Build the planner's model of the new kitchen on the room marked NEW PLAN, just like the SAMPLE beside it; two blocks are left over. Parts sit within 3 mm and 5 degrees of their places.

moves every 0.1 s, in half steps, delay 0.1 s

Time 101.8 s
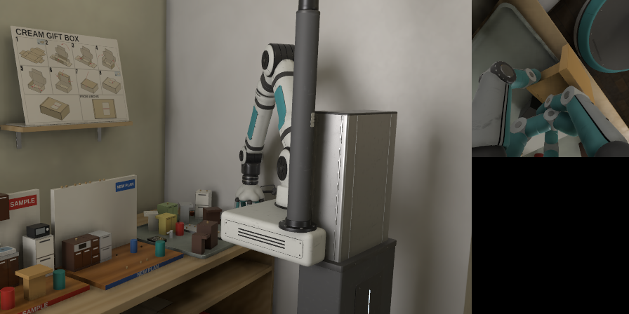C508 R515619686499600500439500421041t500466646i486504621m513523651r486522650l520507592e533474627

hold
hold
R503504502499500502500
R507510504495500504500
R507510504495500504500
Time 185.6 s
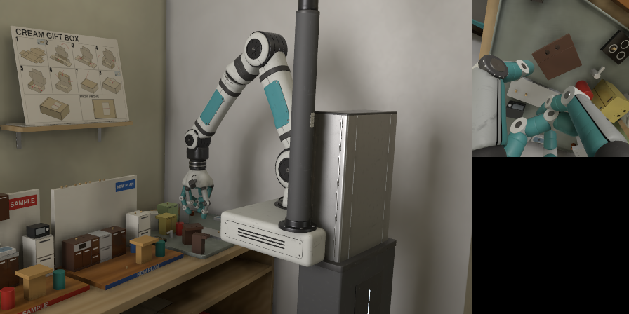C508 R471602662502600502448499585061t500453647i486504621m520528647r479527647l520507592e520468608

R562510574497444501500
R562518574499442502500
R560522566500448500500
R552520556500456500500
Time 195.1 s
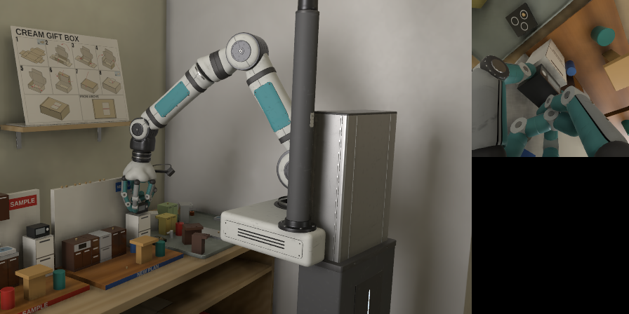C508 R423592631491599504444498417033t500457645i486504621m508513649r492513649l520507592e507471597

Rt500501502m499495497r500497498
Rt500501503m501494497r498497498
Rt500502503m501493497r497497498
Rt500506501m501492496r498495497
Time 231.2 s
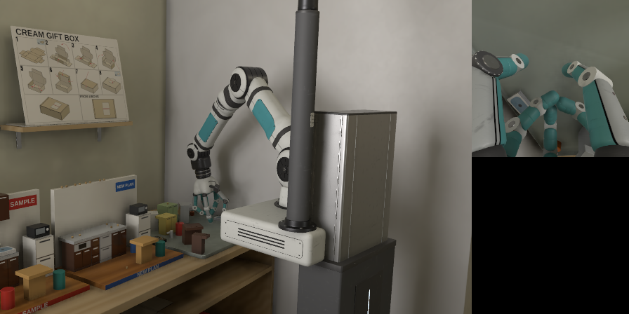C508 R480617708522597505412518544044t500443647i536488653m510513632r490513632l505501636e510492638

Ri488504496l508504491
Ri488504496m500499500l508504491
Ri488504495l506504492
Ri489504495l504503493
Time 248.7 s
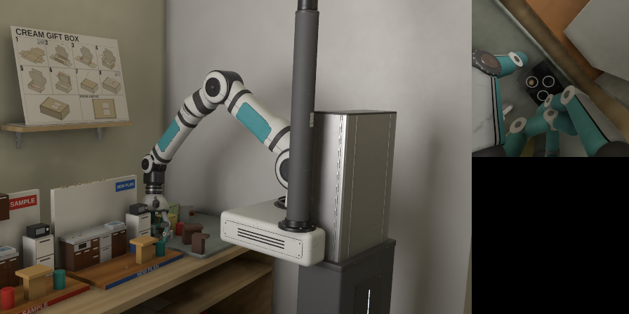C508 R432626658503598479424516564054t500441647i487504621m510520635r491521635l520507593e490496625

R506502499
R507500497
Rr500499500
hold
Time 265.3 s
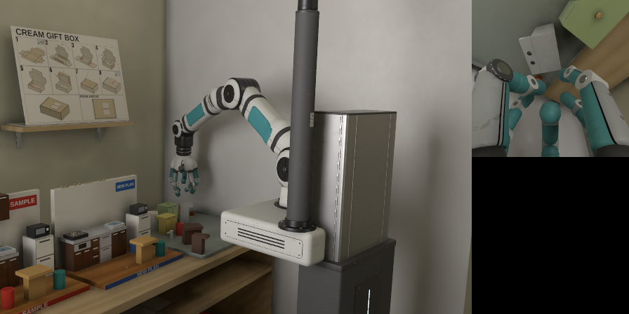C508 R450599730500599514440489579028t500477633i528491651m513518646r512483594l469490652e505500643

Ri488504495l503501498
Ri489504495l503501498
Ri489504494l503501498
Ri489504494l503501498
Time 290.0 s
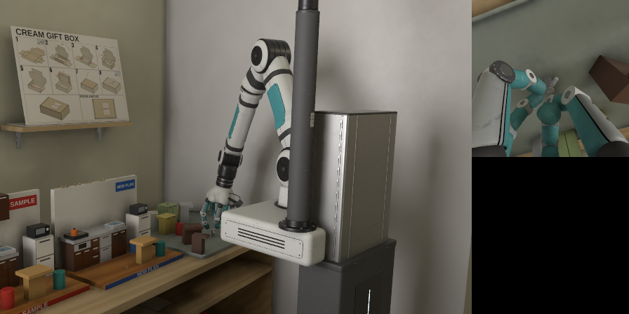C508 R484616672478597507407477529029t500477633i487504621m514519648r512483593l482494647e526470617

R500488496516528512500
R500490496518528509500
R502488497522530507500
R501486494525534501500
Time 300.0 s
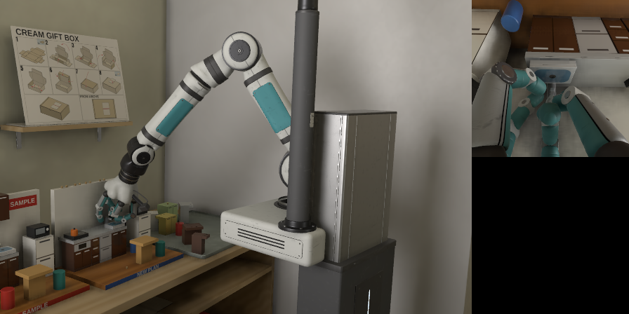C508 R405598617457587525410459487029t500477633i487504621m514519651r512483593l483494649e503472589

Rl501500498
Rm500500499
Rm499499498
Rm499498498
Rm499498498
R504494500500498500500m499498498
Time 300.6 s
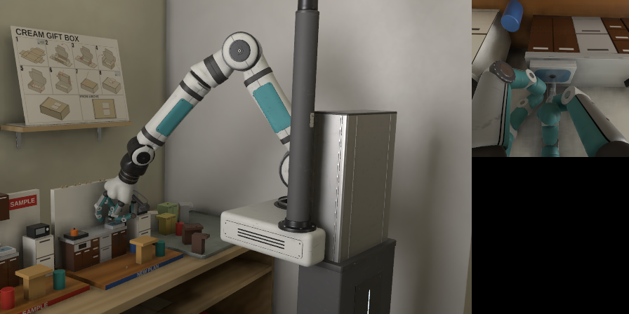C508 R405598617457587525410459487029t500477633i487504621m514519648r512483593l483494647e503472589

R506488501500494500500
R508486503500484500500
R508488503500474500500
R508490503500474500500
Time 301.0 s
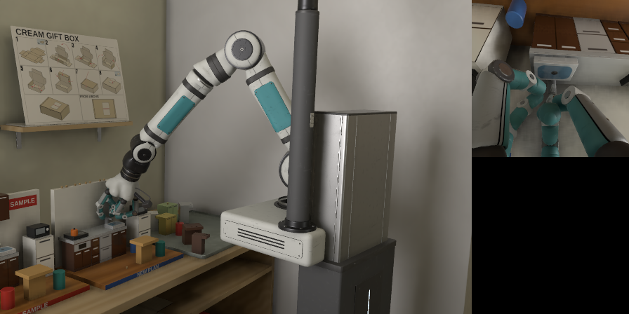C508 R406596617455587520412459477028t500477633i487504621m513518646r512483592l483494647e506470590

R506492501499476502500
R504494500500478500500
hold
hold
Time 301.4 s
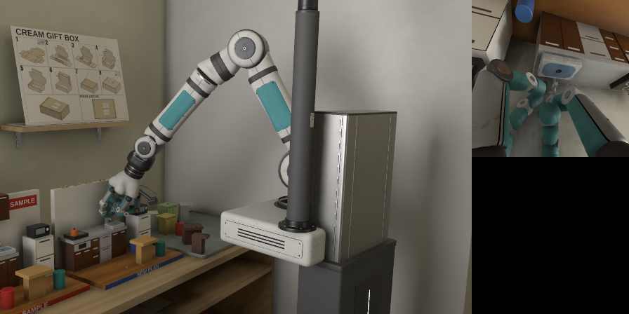C508 R406595617452587513416459464028t500477633i487504621m513518646r512483592l483494647e508470591

hold
R502482501
R504468500
R510462499501500503500
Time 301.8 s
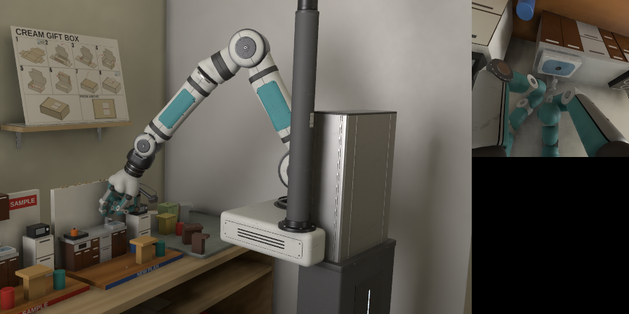C508 R406593617452587513416459464028t500477633i487504621m513518646r512483592l483494647e508469591

R520468498499502502500
R538482500497506498500
R557496503495510492500
R578502504493514489500
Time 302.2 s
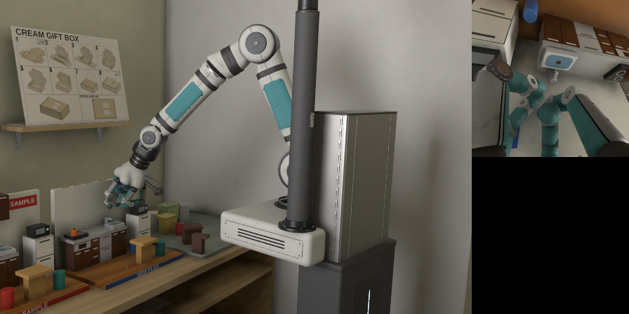C508 R413588617454588514414460469028t500477633i487504621m513518646r512483592l483494647e517466589

R591504505491518485500
R608506508487524480500
R617510512483528478500
R617514516484532476500
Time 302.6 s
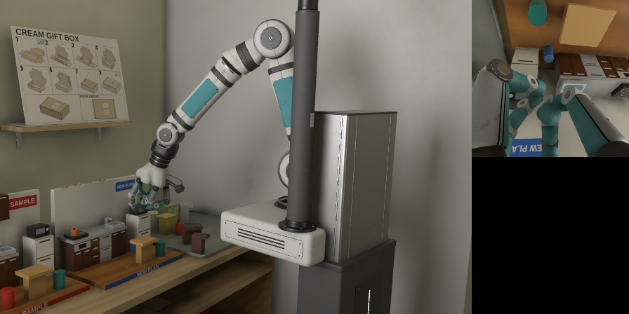C508 R436590618468594511405470488028t500477633i487504621m513518646r512483592l483494647e528462588

R611520519485532474500
R595524521487530475500
R580526523488528478500
R564526526490526482500
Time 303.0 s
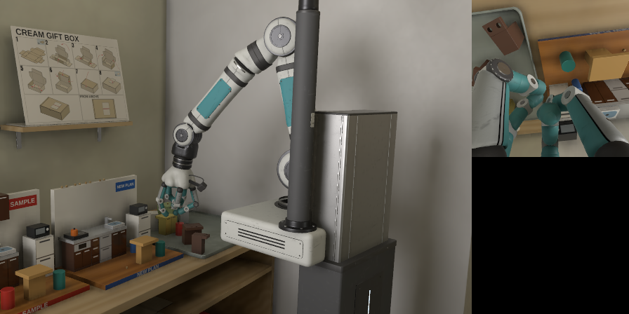C508 R457595623487599506402486512028t500477633i487504621m513518646r512483592l483494647e532462588

R553524524491522485500
R544520520494518487500
R537516516495514490500
R531514515495512492500
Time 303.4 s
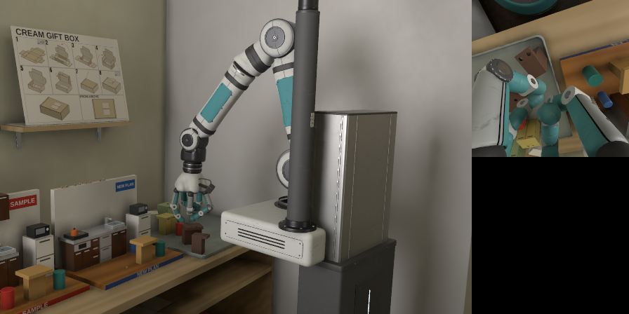C508 R466599626496600502403496525028t500477633i487504621m513518646r512483592l483494647e530462590

R526510511497510493500
R515504507
R506500501
hold
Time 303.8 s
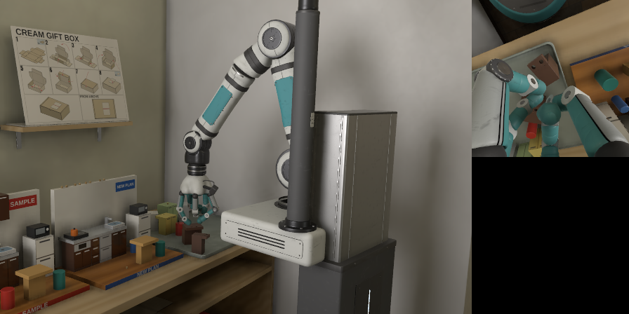C508 R471601628500600500405500531028t500477633i487504621m513518646r512483592l483494647e529463592

hold
R502498501t500500502m503504499
Rt500499506
Rt500497507m503504500
Rt500495507m504506501
Rt500493506m505507501
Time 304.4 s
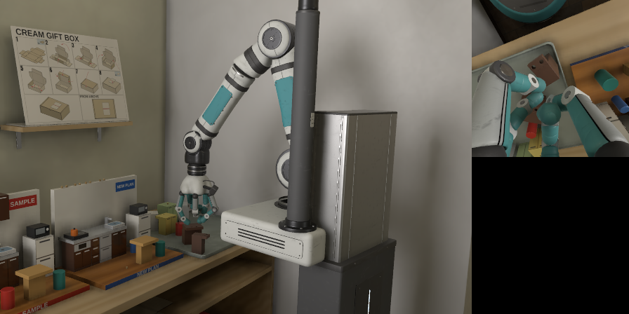C508 R471601628500600500405500531031t500476638i487504621m515521646r512483592l483494647e529463592

Rt500492506
Rt500493505
hold
hold
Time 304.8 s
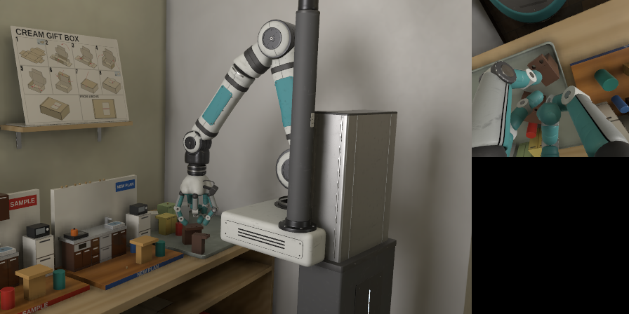C508 R471601628500600500405500530043t500466646i487504621m520528647r512483592l483494647e529463592

R502502501t500494496i544486530m504505496r487519527l442482504
Rt500498492i603466524m501502492r469543540l404469482
Rt500502488i621460502m499499489l413472479
Rt500506493m501502500r479529518
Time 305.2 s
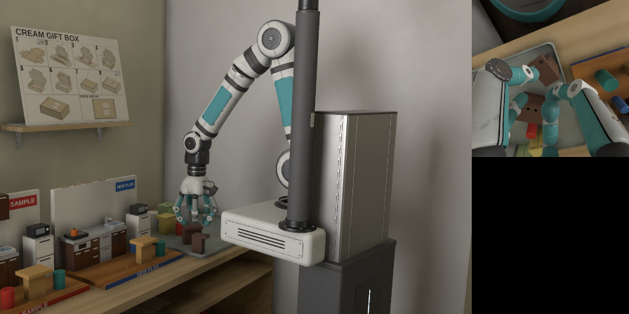C508 R470602628500600500405500530038t500463641i545486654m521529641r496505622l418473649e528463593

R503500499t500504494i541487481m498497493r491513505l487496490
Rt500502497i513496491l494498495
Rt500502496i506498495
Rt500499500
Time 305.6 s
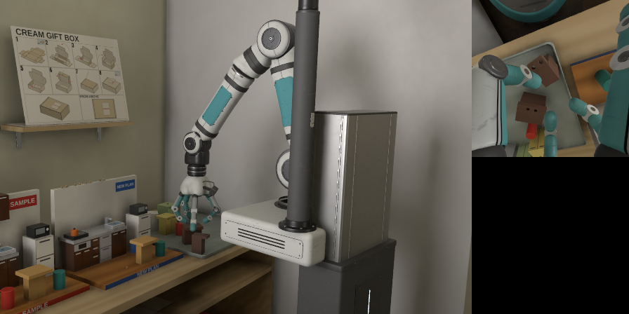C508 R470602628500600500405500530048t500468634i610464632m519526634r482525632l389464631e528463593

Rt500486507m497496502r503496502l505502504
Rt500486507i501500499m497496502l510503509
Rt500489504l510503509
Rm497496501r503496501l511504508
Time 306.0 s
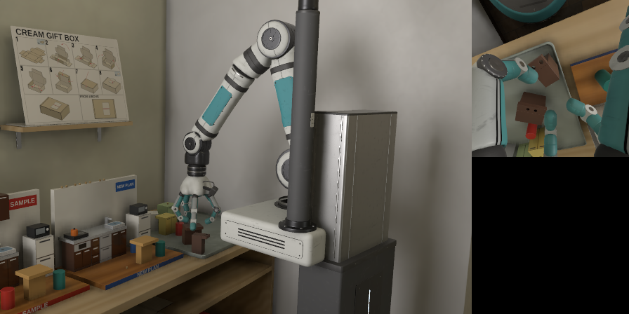C508 R470602628500600500405500530051t500458639i613463629m517524634r483523634l392465633e528463593

Rt500499500m497496501r503496501l511504508
Rt500499501m497496501r503496501l511504507
Rt500498502m497496501r503496501l512504507
Rm497496501r503496501l512504506
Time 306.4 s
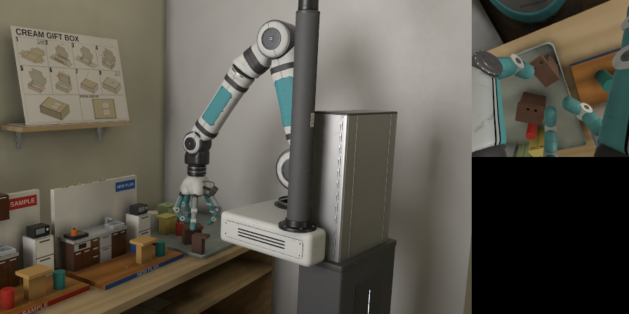C508 R470602628500600500405500530045t500454640i613463629m514519636r487519635l407470644e528463593

Rm497496501r503496501l512504506
Rm497496501r503496501l512504505
Rm497496501r503496501l513504505
Rt500501499m497496500r503496500l513504504
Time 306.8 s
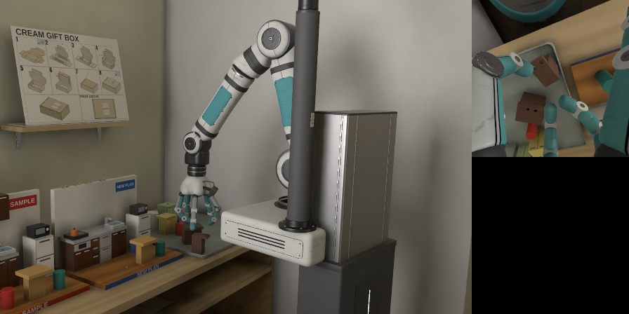C508 R470602628500600500405500530039t500453641i613463629m511514637r490514637l422475652e528463593

Rm498497501r502497501l513504503
Rm499499502r500499502l513504503
Ri490503509r499501503l513504502
Rm501502503r499502503l513504502
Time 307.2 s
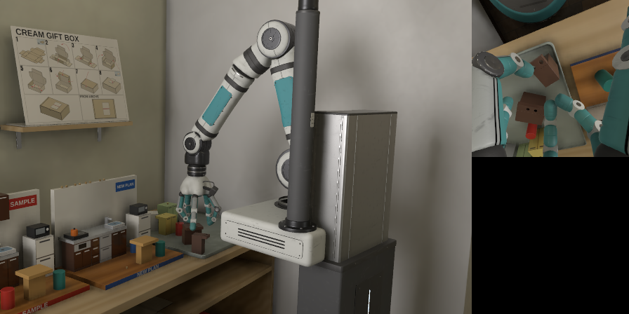C508 R470602628500600500405500530034t500454640i613463629m509512639r492511638l437480656e528463593

Ri489503508m502502503r499502503l513504501
Ri489504508m502502503r498502503l513504500
Rt500498502i489504507m502502503r498502503l513504500
Rt500497503i488504507m502503503r498502503l513504499
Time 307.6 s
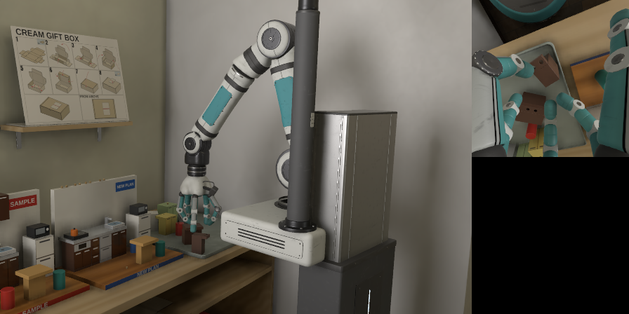C508 R470602628500600500405500530037t500454640i601467639m510514642r490514642l450484657e528463593

Rt500496503i488504506m502503503r498502503l513504499
Rt500496503i488504506m502503503r498503503l513504498
Rt500495503i488504505l513504498
Rt500494503i488504505l513504497
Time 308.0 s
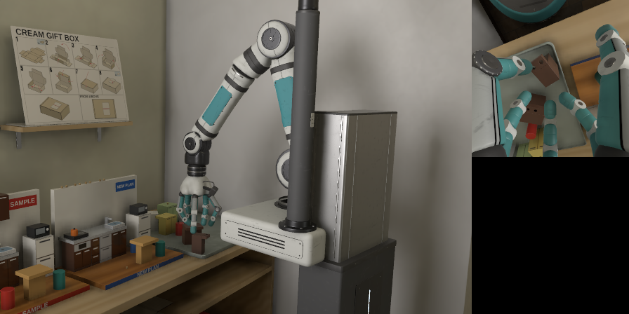C508 R470602628500600500405500530047t500449644i585472648m513517646r487517646l467489656e528463593

Rt500495502i487504504l513504496
Ri487504503l512504496
Rt500499500i487504503l512504495
Ri487504502l512504495
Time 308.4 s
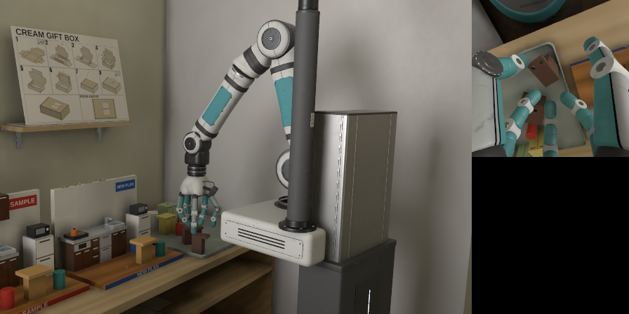C508 R470602628500600500405500530052t500443647i572477652m513518647r487518646l480493652e528463593

Ri487504502l512504494
Ri487504501l511504494
Ri487504501l511504493
Ri487504500l511504493
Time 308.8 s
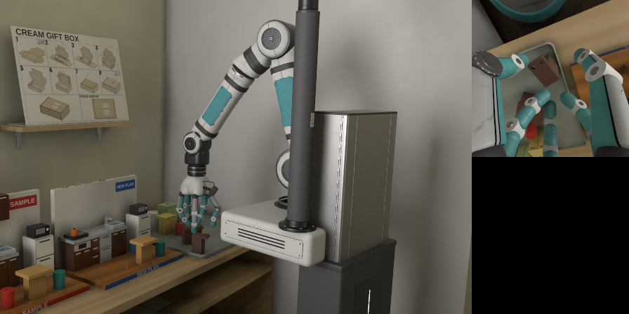C508 R470602628500600500405500530052t500443647i557481654m513518647r487518646l494498646e528463593

Ri487504499l510503492
Ri487504499l510503492
Ri487504498l510503492
Ri488504498l509503491
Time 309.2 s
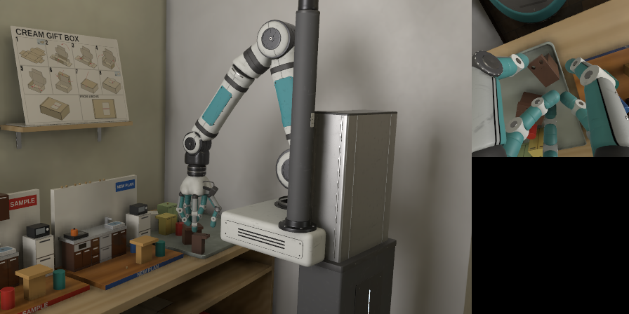C508 R470602628500600500405500530052t500443647i542486654m513518647r487518646l506502637e528463593

Ri488504497l507502493
Ri488504497l504501495
Ri488504496l503501495
Ri488504496
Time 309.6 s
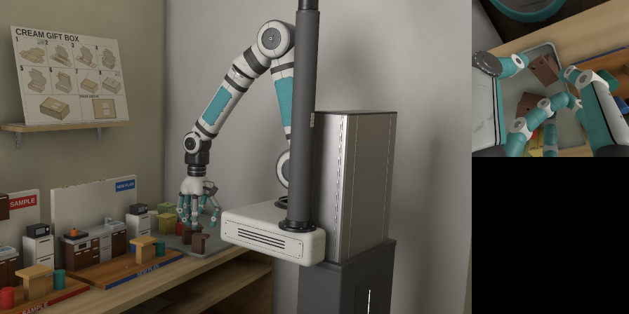C508 R470602628500600500405500530052t500443647i528491651m513518647r487518646l515505629e528463593

Ri488504495l502501496
Ri489504495l502501496
Ri489504494l502501496
Ri489504494l501500496
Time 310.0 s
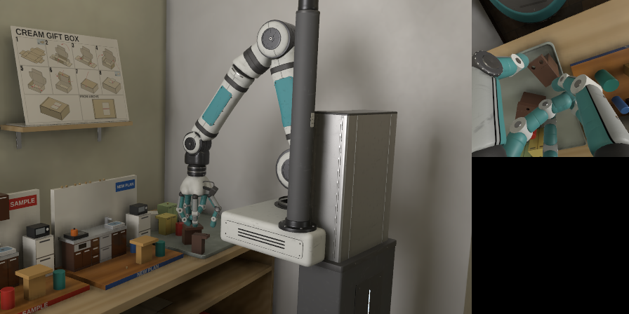C508 R470602628500600500405500530052t500443647i514495646m513518647r487518646l517506624e528463593

Ri490503493l501500496
Ri490503493l501500496
Ri490503492l501500496
Ri491503492l501500496
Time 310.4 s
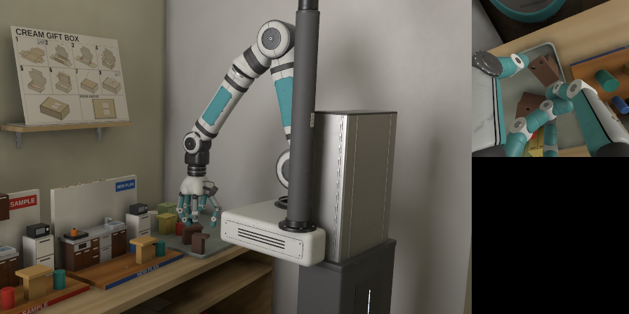C508 R470602628500600500405500530052t500443647i501499638m513518647r487518646l519506618e528463593

Ri491503492l501500496
Ri491504492l501500496
Ri492504491l501500496
Ri492503491l501499496
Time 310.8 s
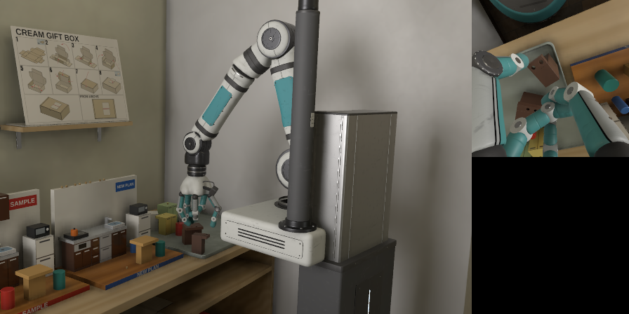C508 R470602628500600500405500530052t500443647i494501632m513518647r487518646l520508612e528463593

Ri492503492l501499496
Ri493503491l500499496
Rl500499496
Rl500499497
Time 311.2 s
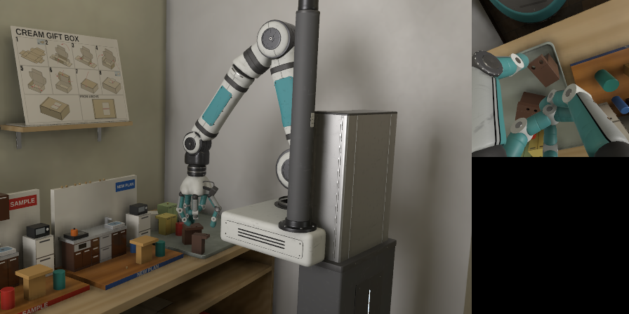C508 R470602628500600500405500530052t500443647i491502628m513518647r487518646l521508605e528463593

Ri495502493l500499497
Ri495502493l500499497
Ri495502493l499499497
Rl499499497
Rl499499497
Rl499499497
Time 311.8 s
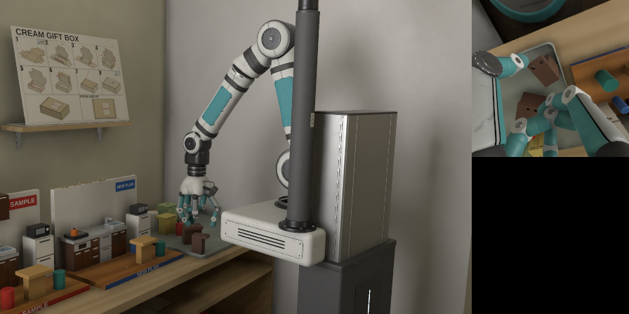C508 R470602628500600500405500530052t500443647i488504622m513518647r487518646l521508596e528463593

R502504501l499499497
R502510501
R502508501
hold
hold
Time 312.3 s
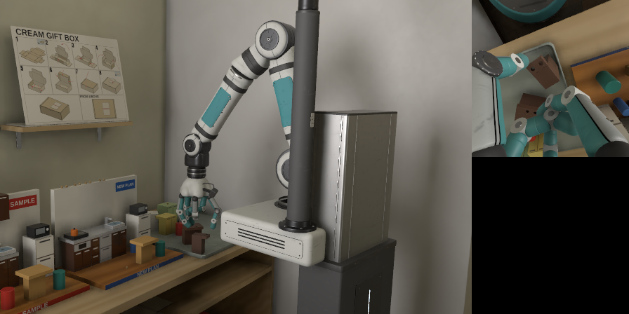C508 R470603628500600500405500530052t500443647i487504621m513518647r487518646l520507593e527463593

R504512500
R503526499
R503530499
R502526501500498500500
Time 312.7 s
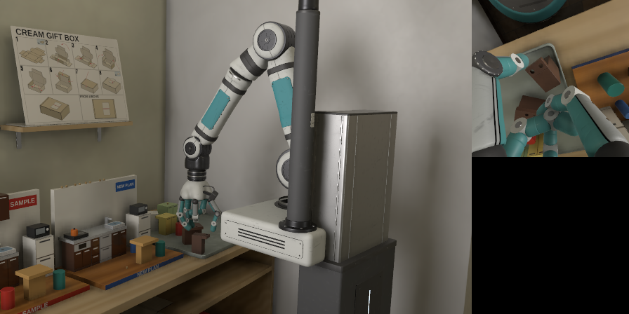C508 R471606628500600500405500531052t500443647i487504621m513518647r487518646l520507593e525464595

R504522500
R503516499
R503508499
hold
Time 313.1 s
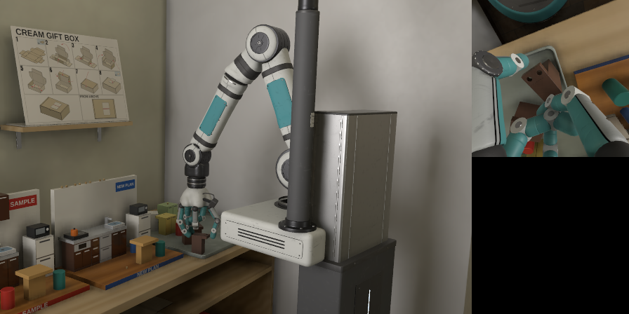C508 R471612628500600500405500530052t500443647i487504621m513518647r487518646l520507593e520466597

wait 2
Rt500510500m496494500r504494500
R502498501
Rm496494500r504494500
Rt500504500m496495500r504495500
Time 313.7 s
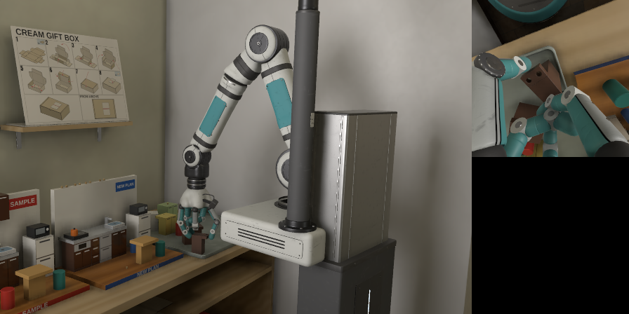C508 R471612628500600500405500530042t500450647i487504621m511515647r489515647l520507593e520466597

Rt500508499m495494500r504494500
Rt500511497r504494499
Rt500514496m495492498r505492498
Rt500517495m494489494r506489495
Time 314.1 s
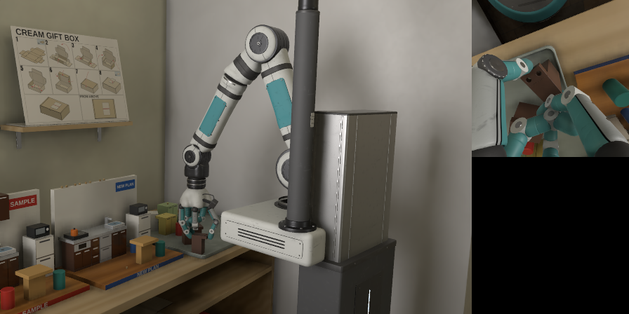C508 R470612628500600500405500530038t500451647i487504621m508513649r491513649l520507593e520466597

Rt500518495m496488494r506487493
Rt500519495m497489495r503488494
hold
hold
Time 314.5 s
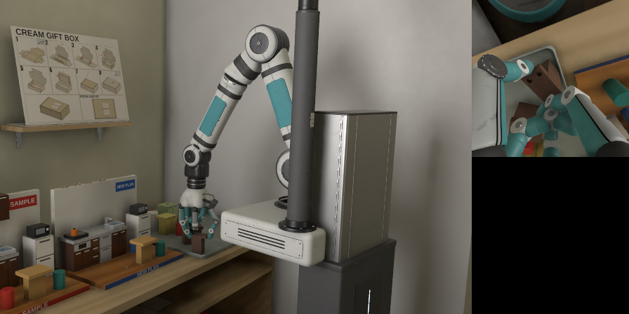C508 R470612628500600500405500530036t500452646i487504621m508513650r492513649l520507593e520466597

R501484498
R497470498
R489460495500492500500
R477456491500480500500
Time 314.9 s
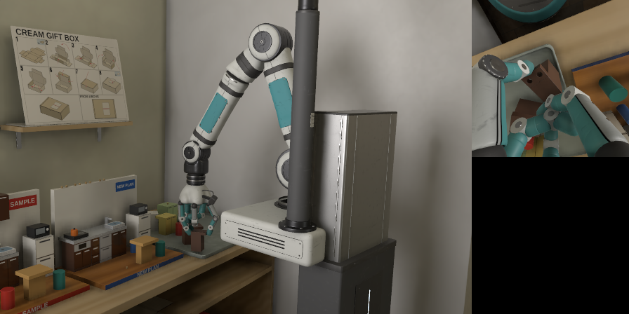C508 R470608628500600500404500529037t500453646i487504621m508514650r492514650l520507593e523465596

R465454485498468499500
R454452479498456499500
R447448476499444502500
R442446476499436502500
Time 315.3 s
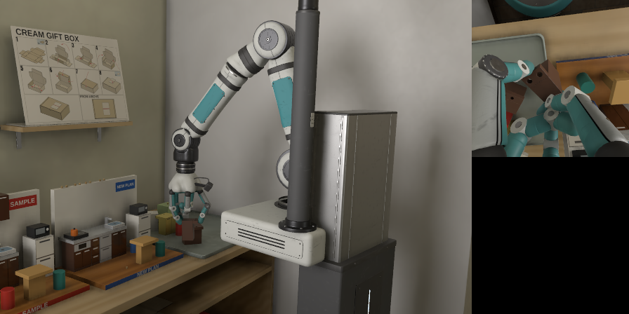C508 R461598624500600500400500502037t500453646i487504621m508514650r492514650l520507593e525463592

R442448476500432500500
R445450475500430500500
R448452477498430499500
R450454478497430501500
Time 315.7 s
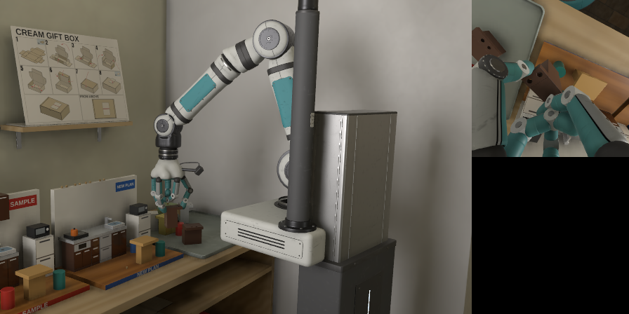C508 R447585618501600500416501446037t500453646i487504621m508514650r492514650l520507593e524463590

R450458478499430502500
R452458479500430500500
R452460479500430500500
R450462478499428502500
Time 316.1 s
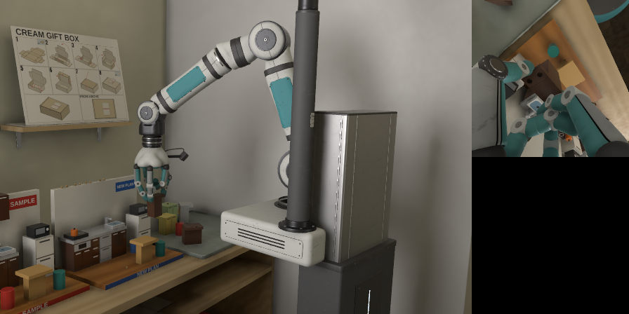C508 R435577613501600500455500411037t500453646i487504621m508514650r492514650l520507593e520464589

R448464477499428502500
R447464476500430500500
R445466475500430500500
R443468474497430501500
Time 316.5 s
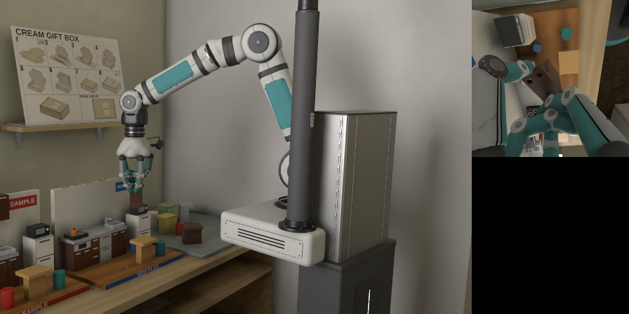C508 R424570609501600500500500400037t500453646i487504621m508514650r492514650l520507593e516466588

R439470474497430501500
R435472472499430502500
R434474471499434502500
R435476472500440500500
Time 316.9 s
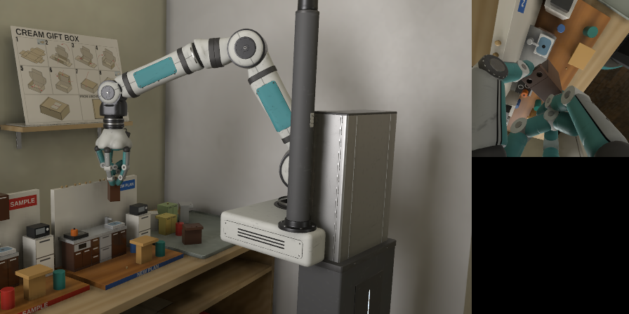C508 R410564603501600499551499414037t500453646i487504621m508514650r492514650l520507593e507470588

R442480476500450500500
R452482479499460502500
R461488483499470502500
R470496484499478502500
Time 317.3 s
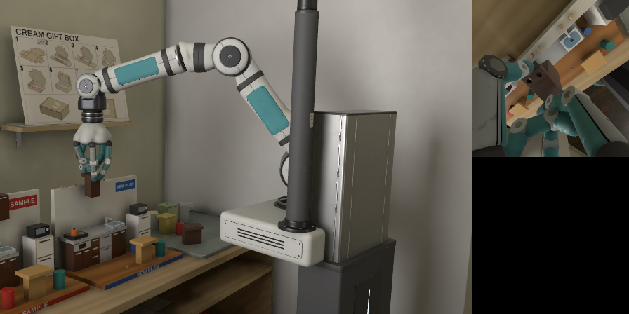C508 R396560597501600500579499439037t500453646i487504621m508514650r492514650l520507593e495477587

R485510491499486502500
R497518498
R504512500500498500500
R504502500
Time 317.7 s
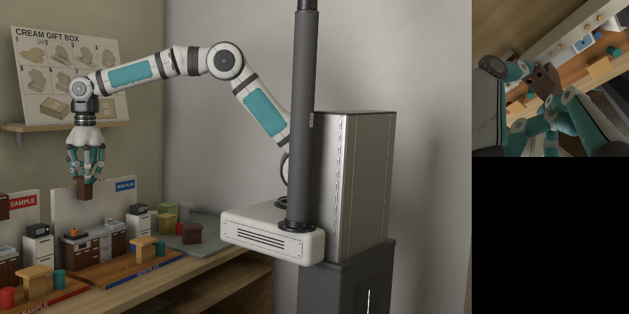C508 R394563596501600499583498444037t500453646i487504621m508514650r492514650l520507593e493479587

hold
R502498501
hold
R499502502
R495506504498500499500
R495508504499498497500
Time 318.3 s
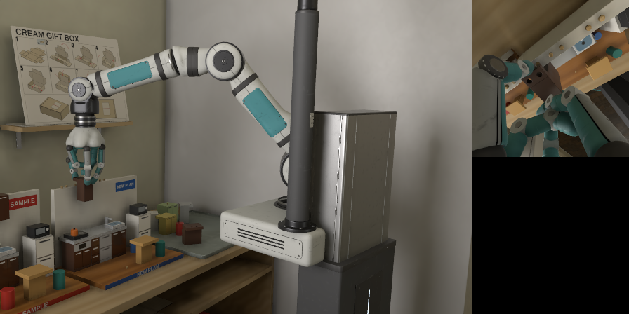C508 R393564596502600499583498444037t500453646i487504621m508514650r492514650l520507593e491480587

R498506503499498497500
R502504501
R503506502
R502508501
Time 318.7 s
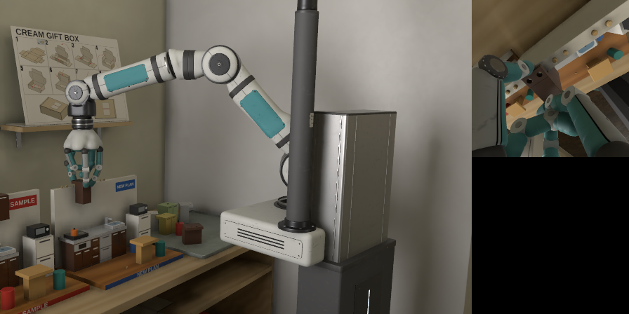C508 R392566597503600499583496445037t500453646i487504621m508514650r492514650l520507593e490481587

R503506499
R503502499
hold
hold
